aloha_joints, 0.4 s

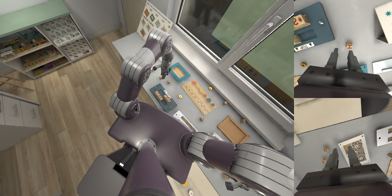R joints 90 19 31 123 -1 8 -60, 59 -456 127, 0 0 -100, 50 87 0, 32. L joints -4 44 31 75 1 31 -52, 494 156 69, -2 0 -100, 82 57 -2, 32. Torso joints 715. Base. Camera -10 27 815, 31 18 -93, 50 -87 0
[-0.071, 0.765, 0.544, 1.310, 0.011, 0.537, -0.902, 0.34, 1.577, 0.329, 0.538, 2.139, -0.012, 0.133, -1.042, 0.34, 0.715, 0.000, 0.000, 0.000]

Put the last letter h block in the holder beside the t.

[-0.042, 0.843, 0.515, 1.231, -0.006, 0.557, -0.768, 0.34, 1.577, 0.329, 0.539, 2.139, -0.016, 0.132, -1.037, 0.34, 0.715, 0.000, 0.000, 0.000]
